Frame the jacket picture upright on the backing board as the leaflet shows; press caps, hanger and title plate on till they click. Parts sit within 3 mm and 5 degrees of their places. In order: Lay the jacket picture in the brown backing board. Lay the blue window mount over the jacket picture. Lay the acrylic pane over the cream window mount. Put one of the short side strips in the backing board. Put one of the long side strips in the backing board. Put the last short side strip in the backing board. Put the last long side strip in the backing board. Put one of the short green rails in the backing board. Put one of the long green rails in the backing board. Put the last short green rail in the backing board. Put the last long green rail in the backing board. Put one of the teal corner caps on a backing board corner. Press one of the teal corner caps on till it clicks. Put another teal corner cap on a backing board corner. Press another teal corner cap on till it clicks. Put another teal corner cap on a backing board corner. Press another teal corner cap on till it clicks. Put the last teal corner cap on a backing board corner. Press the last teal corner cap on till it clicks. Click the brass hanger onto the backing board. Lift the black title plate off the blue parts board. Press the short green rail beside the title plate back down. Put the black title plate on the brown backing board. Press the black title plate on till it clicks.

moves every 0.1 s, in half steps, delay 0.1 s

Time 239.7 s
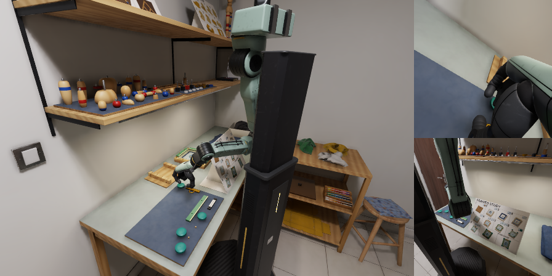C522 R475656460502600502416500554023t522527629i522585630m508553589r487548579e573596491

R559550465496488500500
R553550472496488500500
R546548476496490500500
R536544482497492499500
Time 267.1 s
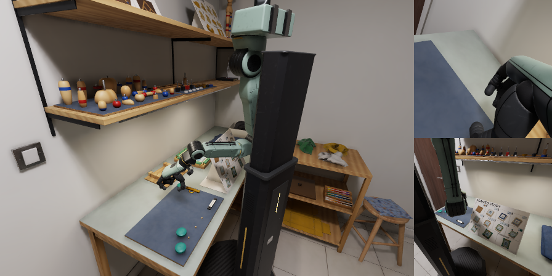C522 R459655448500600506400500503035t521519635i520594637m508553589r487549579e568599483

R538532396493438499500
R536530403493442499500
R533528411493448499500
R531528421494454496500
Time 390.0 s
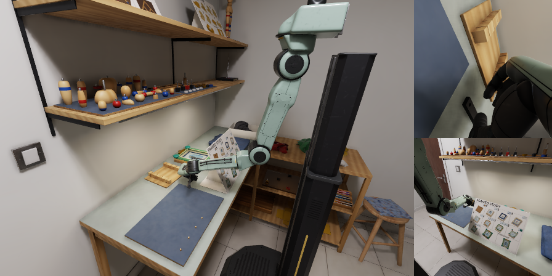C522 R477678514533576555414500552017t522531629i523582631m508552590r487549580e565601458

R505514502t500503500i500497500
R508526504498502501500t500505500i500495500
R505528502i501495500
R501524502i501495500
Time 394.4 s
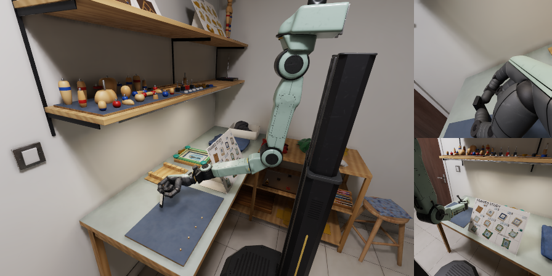C522 R447659444447539425418501557004t523538629i524570631m508554575r486552567e579603456

R493524486488502508500t501509496i501492496
R495522491491500505500t501507497i501494497
R497518497497500503500t501508496i501493496r500500501
Rt501507497i501494497
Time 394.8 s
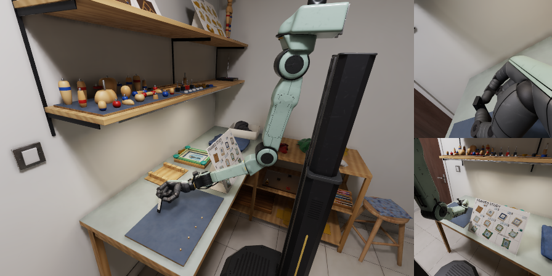C522 R445663441445531422419501558005t523538629i524570631m508554575r486552567e574603457

hold
hold
hold
R499506498
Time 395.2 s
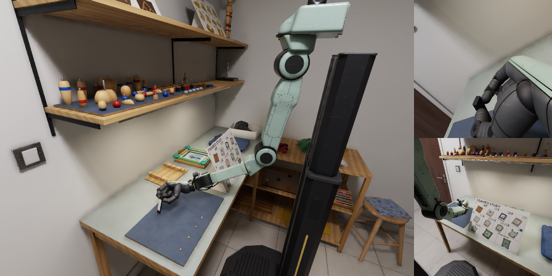C522 R446664441445531423419500558005t523538629i524570631m508554575r486552568e573602457

R500512500
R500512500
R500510500
R503510503503500497500
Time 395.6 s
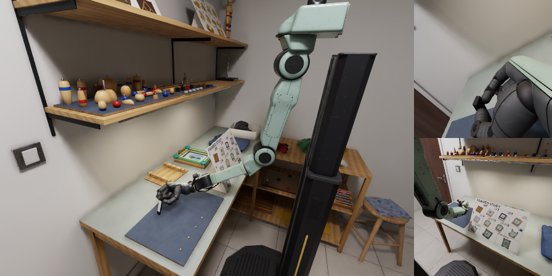C522 R445666441445531423419500558005t523538629i524570631m508554575r486552568e571602457

R507510508510500492500
R512510515515500488500
R515514518519500487500t500508496i501494497
R512516517519500487500t500510495i501492496
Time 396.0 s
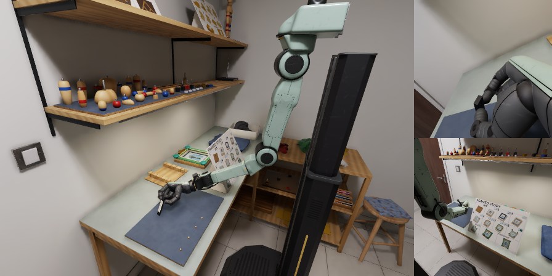C522 R447668444447541426419500558004t523538629i524569630m508554575r486552568e574603457

R512516515518500485500t500511494i502491495
R509516514518500485500t500513494i502490495
R508518512519500487500t501514493i503488494
R508520510521500486500t501512494i502490494
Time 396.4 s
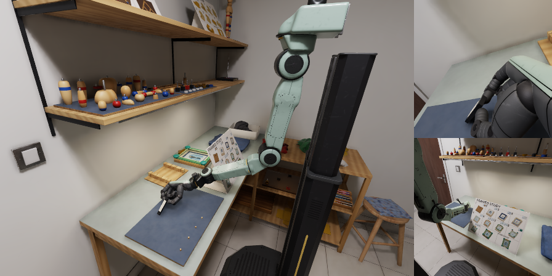C522 R450672447452556432419501558003t523539628i525569630m508554575r486552568e578603456

R508522510521500486500t501510495i501491495
R505522509521500486500t501512494i500489494
R505524509520500484500t501507498i501494498r500500499
R503520509519500487500t500504500i500496500
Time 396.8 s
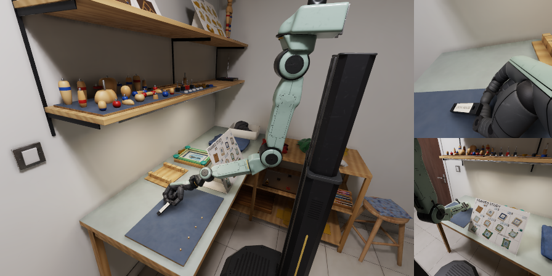C522 R452678450459570442419500558000t523547625i526562626m508554575r486552567e579603456

R504518505516500490500t499496503i499503504m500498514r501496512
R503510501508500493500t499500503i499501503r501496513
Rt500503502i500500502
hold
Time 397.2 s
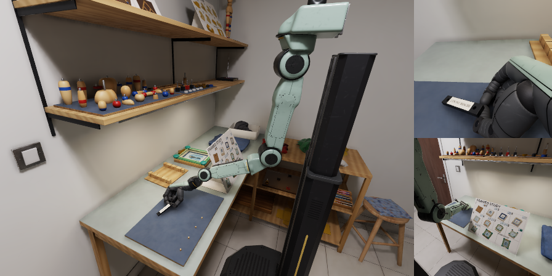C522 R453681451463577448419501558000t522546628i525564630m508552588r487548578e578603456

Rt500501500i500499500
R500500500t500502499i500497499m500501498r500501498
Rm500500497r500500497
R500500500503500497500m500500496r500500496
R500502500512498492500m500500496r500500497
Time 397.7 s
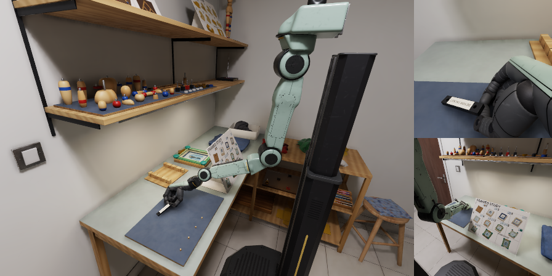C522 R453681451464578448419501558000t522547629i525563631m508552587r487549578e578603456

R502502499519498487500r500501497
R500502500524500485500m500500498
R501502502527500482500
R503500503529500479500
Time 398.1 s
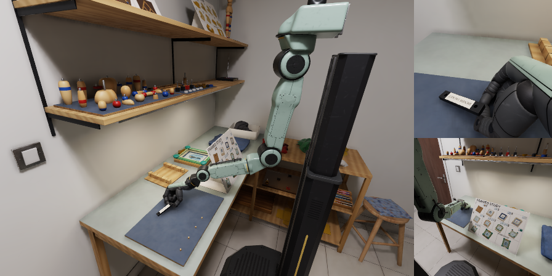C522 R454682452471586459418500558000t522547629i525563631m508552583r487549574e577603455

R504500505529500479500
R505498507529500479500
R510498509527500480500
R512498510522500484500
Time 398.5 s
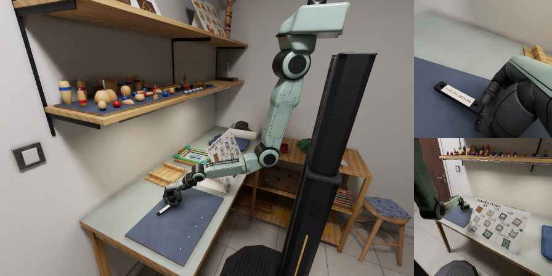C522 R455683454485597479419500558000t522547629i525563631m508552583r487549574e573603455

R514498514519500487500
R514496514514498491500t500502499
R512494510508498493500
R508496506504500494500
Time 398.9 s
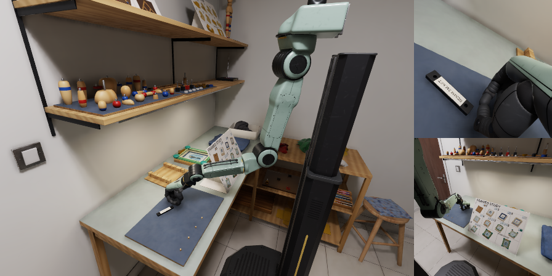C522 R458682457495600493418500558000t522547629i525563631m508552583r487549574e572602454

R503498503
Rr500500499
Ri501499499
Rt501501499
R500492500t500498499i500502499m500500501r500500501
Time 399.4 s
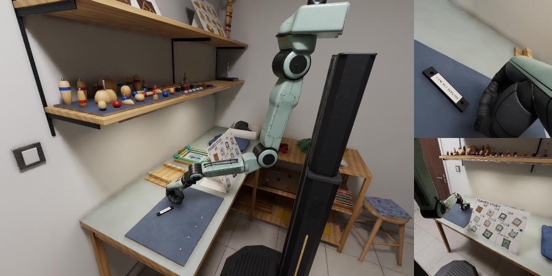C522 R460681458497600495418500558000t522547629i525563631m508552583r487549573e572602454

R499484498t500491500i499511500m500500504r500499504
R496476495500502500500t500485501i498517500m499500506r500499506
R492470488502506499500t500486500i498516500m499500505r500499505
R484474474503512497500t500492500r500500503
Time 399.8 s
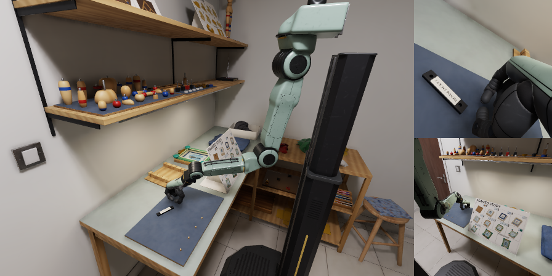C522 R459678458497600495419500558005t522539629i525573631m508552587r487548577e572602454

R476484462503518497500i499502500
R473494459503520497500
R475500460503518497500
R480504467503516497500
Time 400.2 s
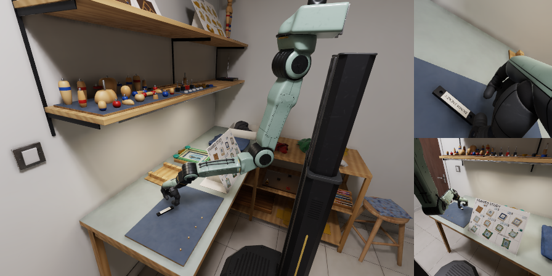C522 R455674451498600498427500568017t522531629i523581630m507552589r487548580e564601451

R484504472501512497500
R486504479501508497500
R491502486502506499500
R495502493500504500500
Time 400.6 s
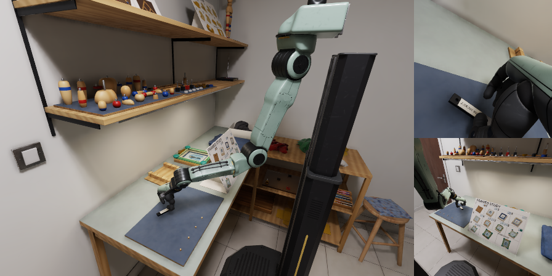C522 R451675444500600500434500575017t522531629i523581630m507552589r487548580e556599447

hold
hold
R502516499t500501500i500499500
R502534499500502500500t500505500i500495500
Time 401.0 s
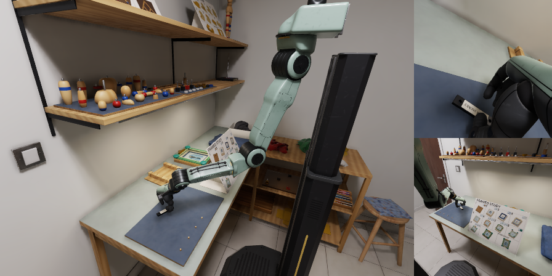C522 R451676443500600500435500576017t522531629i523581630m507552589r487548580e554598446

R499534498
R499526498t500504500i501495500
R500516500i501495500
Ri501495500
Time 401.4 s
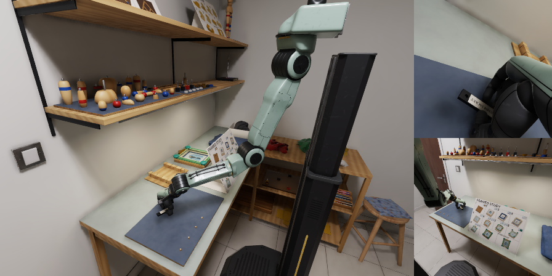C522 R451683443500600500436500577010t522536629i523577631m508552589r487548580e552598446

Rt500502500i500495500
R500502500t500503500i500495500
Rt500501500i500499500
Rt500501499i500499499
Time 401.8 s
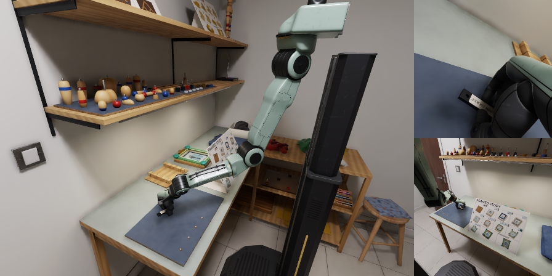C522 R451683443500600500436500577005t522537629i524571631m508552589r487548580e552597446

Rt501503498i501497498m500500497r500500497
Rt501505497i501495497m501500496r500500496
Ri501495498
Rt500505498i501494498m500500496r500500497
R500498500m500500496r500500497
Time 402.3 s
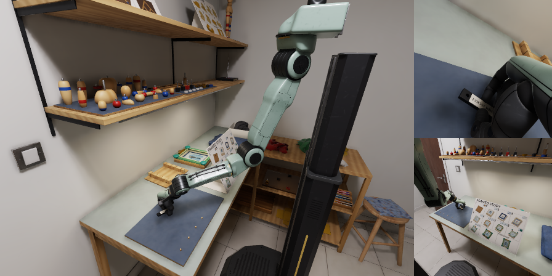C522 R451683443500600500436500577004t523538628i524571630m508552585r487548576e552597446

R500488500m500500496r500500497
R500476500m500500496r500501497
R500464500m500500496r500501497
R500458500
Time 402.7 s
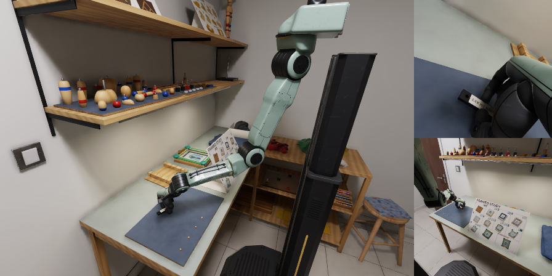C522 R451680443500600500436500577004t522538628i525570630m508552580r487549572e553598446

R503464501m500501497r500501497
R503472501
R500484500
Rm500501499r499502499
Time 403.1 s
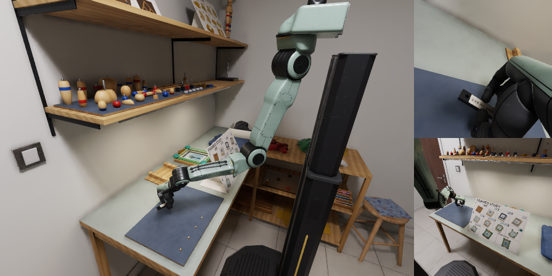C522 R451672443500600500436500577005t522538628i525570630m508553576r487550568e555599447

hold
hold
B502500503
B509500512
B519500524
